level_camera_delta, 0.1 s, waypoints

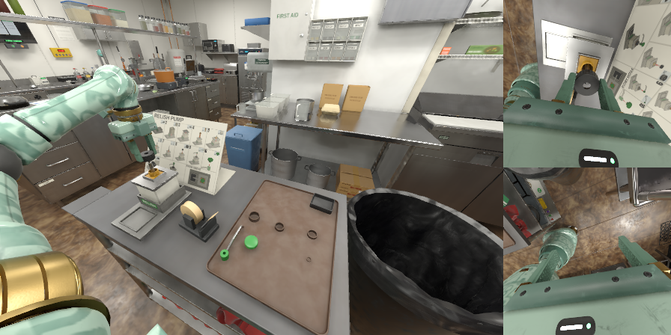R 522 199 -91, 0 100 0, 85 0 -52, 110. L -351 276 487, 1 100 1, 42 -1 91, 42. Base. Head 31 34. Camera 497, 0 56 83, 100 0 0

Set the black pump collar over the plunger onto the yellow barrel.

R500500500 L499509500500500500496 B500500500 E499500
